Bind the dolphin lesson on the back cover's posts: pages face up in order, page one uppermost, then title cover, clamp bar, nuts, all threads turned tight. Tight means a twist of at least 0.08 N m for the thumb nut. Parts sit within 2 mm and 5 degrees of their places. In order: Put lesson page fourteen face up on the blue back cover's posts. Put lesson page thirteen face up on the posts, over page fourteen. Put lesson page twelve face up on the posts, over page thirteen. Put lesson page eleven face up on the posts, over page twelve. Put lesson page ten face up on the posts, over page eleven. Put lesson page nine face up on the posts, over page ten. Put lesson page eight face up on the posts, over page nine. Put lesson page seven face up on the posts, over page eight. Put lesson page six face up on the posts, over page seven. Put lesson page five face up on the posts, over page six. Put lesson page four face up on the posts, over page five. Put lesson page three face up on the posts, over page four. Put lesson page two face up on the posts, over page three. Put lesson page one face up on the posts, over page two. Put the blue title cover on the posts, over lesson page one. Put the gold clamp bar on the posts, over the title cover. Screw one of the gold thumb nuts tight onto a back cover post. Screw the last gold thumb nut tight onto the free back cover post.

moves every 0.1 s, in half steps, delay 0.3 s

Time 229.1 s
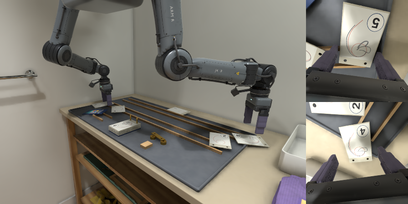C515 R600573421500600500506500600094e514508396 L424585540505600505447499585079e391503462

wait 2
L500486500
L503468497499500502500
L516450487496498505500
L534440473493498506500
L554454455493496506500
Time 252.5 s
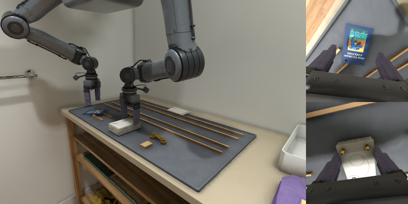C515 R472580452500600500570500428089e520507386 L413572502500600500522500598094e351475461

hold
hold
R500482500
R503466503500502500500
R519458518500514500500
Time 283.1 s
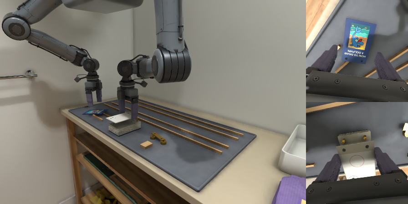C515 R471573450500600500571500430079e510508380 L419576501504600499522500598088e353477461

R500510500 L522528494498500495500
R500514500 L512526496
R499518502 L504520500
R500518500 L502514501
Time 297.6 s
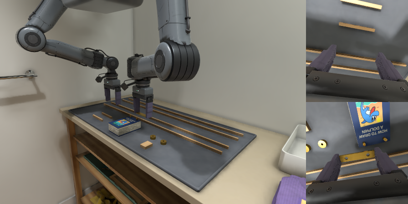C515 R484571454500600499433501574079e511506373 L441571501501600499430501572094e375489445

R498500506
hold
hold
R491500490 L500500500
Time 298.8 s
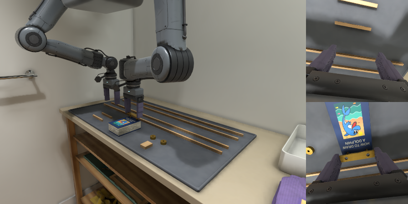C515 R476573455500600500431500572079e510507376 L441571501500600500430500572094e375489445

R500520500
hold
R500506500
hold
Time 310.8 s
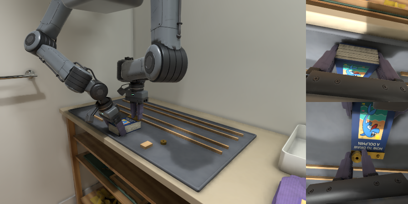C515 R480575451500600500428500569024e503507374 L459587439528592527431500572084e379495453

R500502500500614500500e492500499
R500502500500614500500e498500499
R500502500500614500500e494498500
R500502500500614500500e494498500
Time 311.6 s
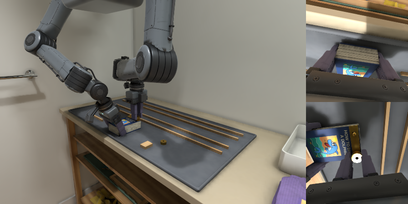C515 R480576451500600500586500550024e500507375 L459587439528592527431500572084e379495453

R500502500500522500500
hold
hold
R500502500500500500510
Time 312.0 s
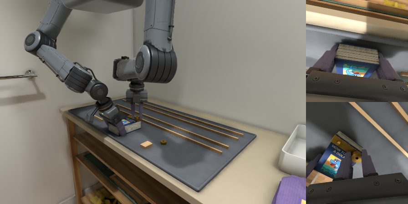C515 R480576451500600500600500502024e499507375 L459587439528592527431500572084e379495453

R500502500500500500509
hold
hold
hold
hold
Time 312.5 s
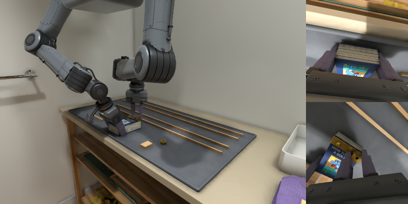C515 R480576451500600500600500501024e499507375 L459587439528592527431500572084e379495453

R498500499500474500500
R498500499500430500500
R501500498500400500500
R500500500500392500500
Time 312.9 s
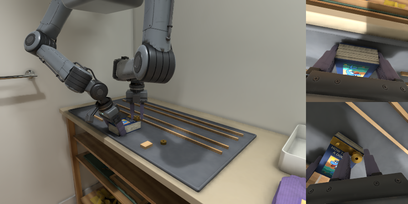C515 R480576451500600500600500509033e500507375 L459587439528592527431500572084e379495453

R498500499500392500500
R500500500500394500500
R500498500499394502500
R500498500499394502500
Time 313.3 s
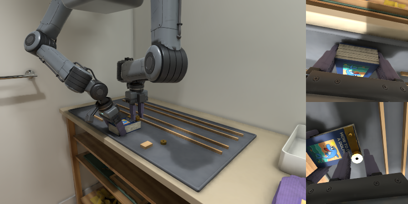C515 R480576451501600500554500584033e508506372 L459587439528592527431500572084e379495453

R498500499499392502500
R500500500502392501500
R498500499502392501500
R500500500500394500500
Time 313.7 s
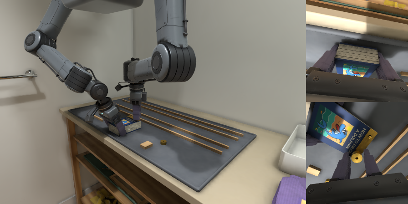C515 R480576451501600499484501599033e511505369 L459587439528592527431500572084e379495453

R499500502499394502500
R500500500499392502500
R498500499500392500500
R500500500500394500500
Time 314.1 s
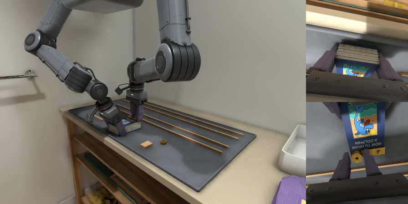C515 R480576451500600500411500545033e513505368 L459587439528592527431500572084e379495453

R500500500500394500500
R498500499500392500500
R500500500500392500500e502504522
R500500500498394499500
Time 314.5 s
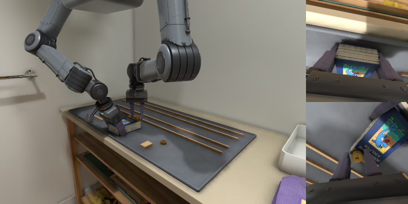C515 R480576451500600501404500474033e514505369 L459587439528592527431500572084e379495453

R502500501498394499500
R498500499499392502500
R500500500500392500500
R500500500500392500500
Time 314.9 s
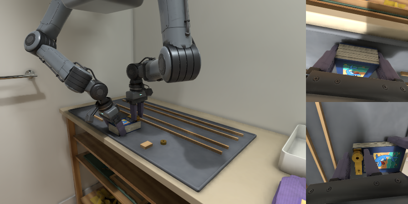C515 R480576451500600500464500407033e515506374 L459587439528592527431500572084e379495453

R500500500500394500500e510502530
R498502499498394499500e502502516
R498502499498392499500e496500505
R498500499499392502500e497500501
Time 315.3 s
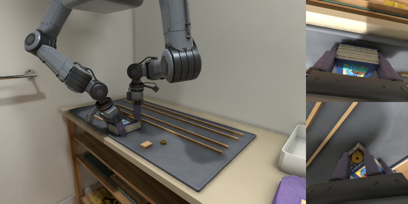C515 R480575451500600501536501407033e518507381 L459587439528592527431500572084e379495453

R500500500499392502500e498500499
R500500500500392500500e500500500
R500500500500418500483e500500500
R500500500500462500500
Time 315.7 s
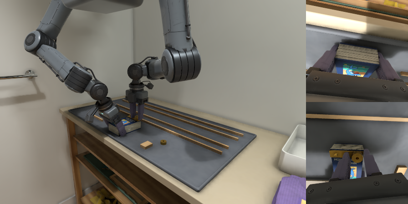C515 R480576451500600500594500465033e517507381 L459587439528592527431500572084e379495453

R500500500500490500500
R500500500
hold
hold
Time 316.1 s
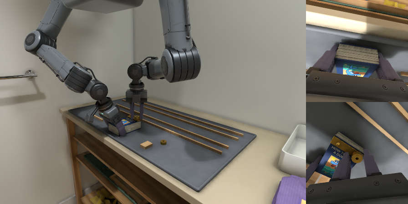C515 R480576451500600500600500502024e517507382 L459587439528592527431500572084e379495453

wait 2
R500500500500548500500
R500500500500594500500
R498500499500606500500
R498500499500608500500
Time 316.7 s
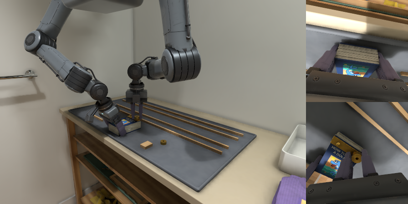C515 R480576451500600500597500477024e516507380 L459587439528592527431500572084e379495453

R498500499500608500500
R498500499500608500500
R498500499500608500500
R498500499500610500500
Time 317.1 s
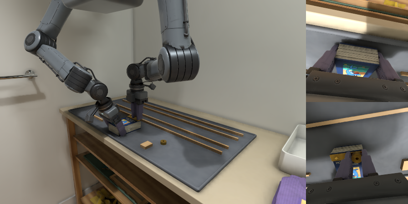C515 R480576451500600500557500418024e514506373 L459587439528592527431500572084e379495453

R498500499500610500500
R498500499500608500500
R497500501500608500500
R499500502500608500500
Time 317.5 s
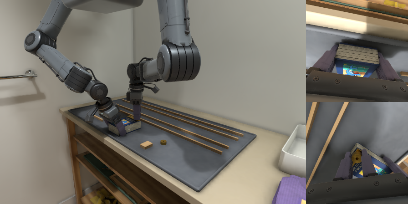C515 R480576451500600500477500403024e514505369 L459587439528592527431500572084e379495453

R499500502500608500500
R499500502500608500500
R499500502500606500500
R499500502502606501500
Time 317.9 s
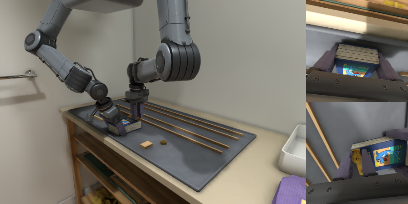C515 R480576451500600500407500462024e513505368 L459587439528592527431500572084e379495453

R499500502502608501500
R499500502500608500500
R499500502500608500500
R501500503500608500500
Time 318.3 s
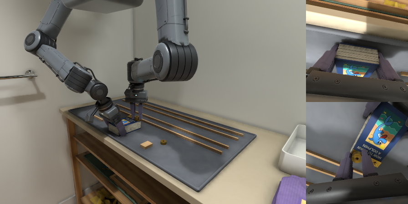C515 R480576451500600500410500543024e511505369 L459587439528592527431500572084e379495453

R502500501500606500500
R502500501500606500500
R502500501500608500500
R500500500501608498500
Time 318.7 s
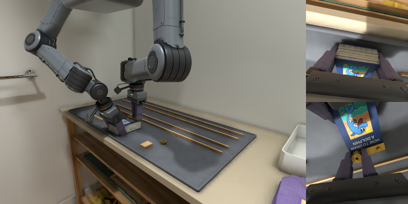C515 R480576451500600500461500592024e507506371 L459587439528592527431500572084e379495453

R500500500501608498500e474504516
R500500500500608500500e486502508
R500500500500606500500e497500503
R500500500500608500500e498500499
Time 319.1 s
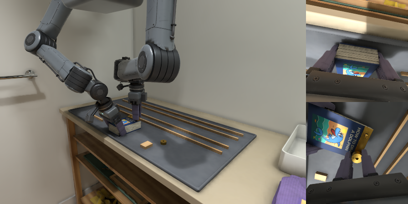C515 R480576451500600500552500585024e500507374 L459587439528592527431500572084e379495453

R500500500500608500500e498500499
R500500500500600500500e500500500
R500500500500562500500
hold
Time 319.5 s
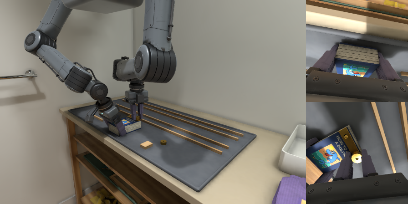C515 R480576451500600500598500519024e499507375 L459587439528592527431500572084e379495453

R498500499500502500500
hold
hold
hold
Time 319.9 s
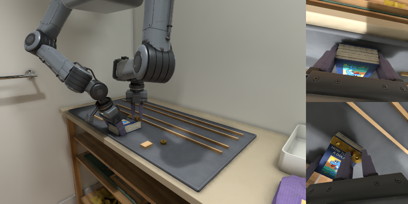C515 R480576451500600500600500502024e498507375 L459587439528592527431500572084e379495453

hold
hold
hold
R498500499500500500510
R498500499500500500509
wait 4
R500500500500476500500
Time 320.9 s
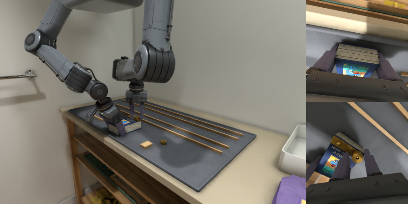C515 R480576451500600500600500502033e498507375 L459587439528592527431500572084e379495453

R500500500500430500500
R501500498500400500500
R500498500500394500500
R500498500500394500500
R500500500499392502500
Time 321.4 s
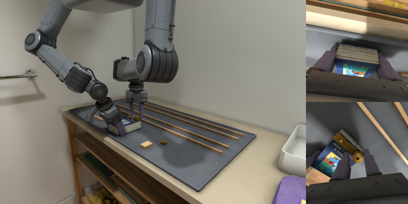C515 R480576451500600500589500546033e504507373 L459587439528592527431500572084e379495453

R498500499499392502500
R498500499499394502500
R502500501502394501500
R500500500502394501500
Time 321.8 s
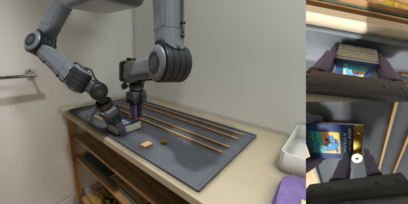C515 R480576451500600500535500594033e510506370 L459587439528592527431500572084e379495453

R498500499499392502500
R500500500499392502500
R500500500500392500500
R500500500500394500500
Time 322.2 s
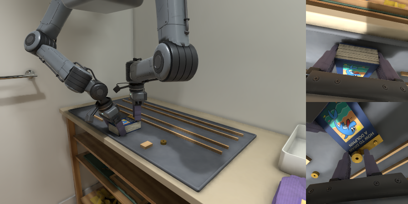C515 R480576451500600500454500589033e512505368 L459587439528592527431500572084e379495453

R500500500500394500500
R498500499500392500500
R500500500500392500500
R499500502499392502500
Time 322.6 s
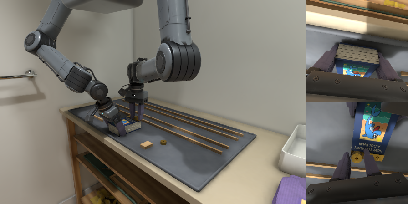C515 R480576451500600500401500515033e514505368 L459587439528592527431500572084e379495453

R499500502499394502500
R498500499500394500500e505506526
R501500498500392500500
R502500501500392500500
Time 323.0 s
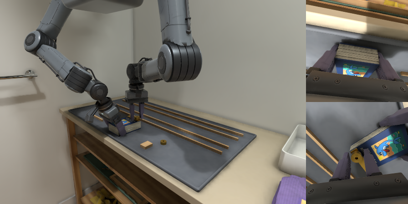C515 R480576451500600500416500445033e514505370 L459587439528592527431500572084e379495453

R498500499498392499500
R498500499498392499500
R499500502500394500500
R500500500500394500500e515500523
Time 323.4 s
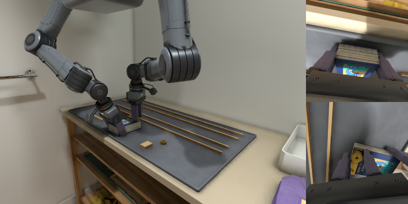C515 R480576451500600500485500401033e516506377 L459587439528592527431500572084e379495453

R501502498500394500500e500498504
R497502497497392501500e496500500
R500500500500392500500e497500501
R499500502500392500500e500500500
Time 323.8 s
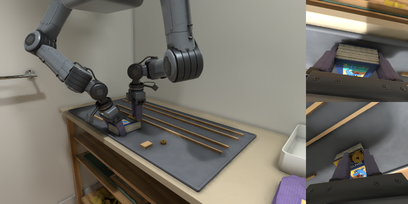C515 R480576451500600500563500423033e519507382 L459587439528592527431500572084e379495453

R500500500500418500483e500500500
R498500499500462500500
R500500500500490500500
hold
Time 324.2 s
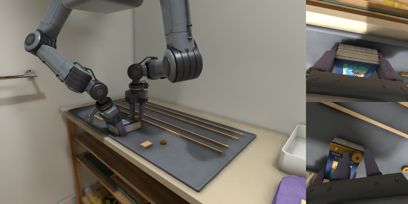C515 R480576451500600500600500497033e518507383 L459587439528592527431500572084e379495453

hold
hold
R498500499
hold
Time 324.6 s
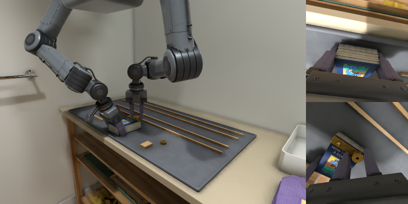C515 R480576451500600500600500502024e519507383 L459587439528592527431500572084e379495453

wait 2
R498500499500546500500
R498500499500594500500
R498500499500608500500
R498500499500608500500
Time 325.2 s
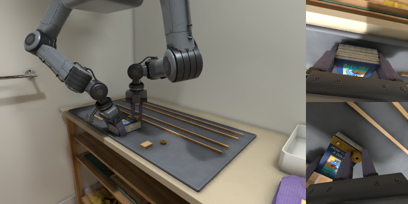C515 R480576451500600500599500487024e518507381 L459587439528592527431500572084e379495453

R498500499500610500500
R498500499500610500500
R498500499500610500500
R498500499500610500500
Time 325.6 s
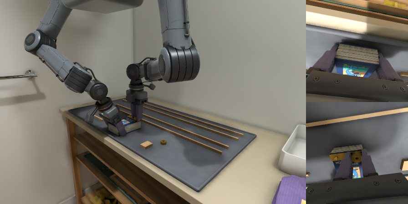C515 R480576451500600500558500418024e515506374 L459587439528592527431500572084e379495453

R498500499500610500500
R498500499500610500500
R498500499500608500500
R500500500500608500500
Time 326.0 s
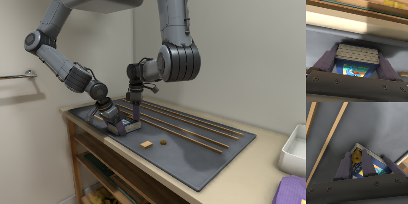C515 R480576451500600500477500403024e514505370 L459587439528592527431500572084e379495453

R500500500500610500500
R500500500500610500500
R500500500500610500500
R500500500500608500500
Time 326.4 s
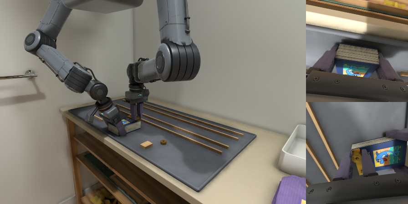C515 R480576451500600500408500461024e513505368 L459587439528592527431500572084e379495453

R500500500500608500500
R500500500500610500500
R500500500500610500500
R500500500500608500500
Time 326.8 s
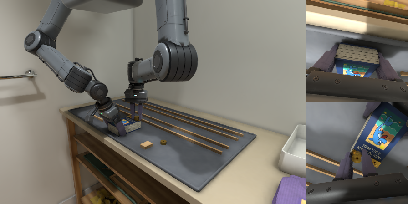C515 R480576451500600500405500532024e511505368 L459587439528592527431500572084e379495453

R500500500500608500500
R500500500500608500500e472506521
R500500500500606500500
R499500502500606500500
